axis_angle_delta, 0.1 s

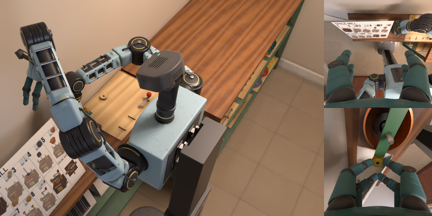R 442 50 170, -9 29 -95, -95 -32 0, 17, tips 18 -17 130, 19 16 130, -19 5 126, -19 -5 126. L 376 212 583, 0 0 -100, 0 -100 0, 112, tips 19 66 131, 19 -66 131, -19 -66 131, -19 66 131. Base. Camera -318 835 1572, 27 -59 -76, -85 -51 9

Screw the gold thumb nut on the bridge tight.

right position: 0.7 0.1 0.0; rotation: 0.02 0.01 -1.00 25.5; gripper: 0.3; thumb: 0.1 2.4 -1.2; index: 0.0 -3.5 -2.2; middle: 0.0 -2.2 -1.4; ring: 0.0 2.2 -1.5
left position: 0.0 0.0 0.0
base: 0.0 0.0 0.0
